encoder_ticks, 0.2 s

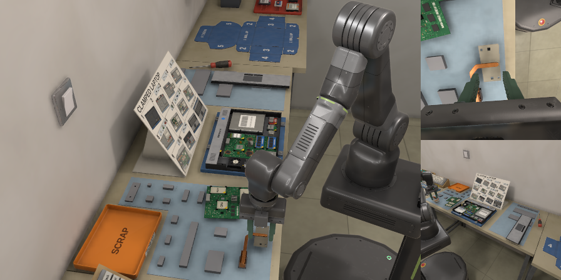R joints -74 38 96 0 45 -33, 246 415 851, 0 0 -100, -95 -30 0, 42. Torso joints 416. Base. Camera -28 1139 1744, 40 -69 -60, -87 -48 -2
1205,2485,3143,2047,2564,1667,42,416,0,0,2048

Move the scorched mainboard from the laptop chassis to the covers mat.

1248,2441,3183,2047,2571,1723,29,416,0,0,2048
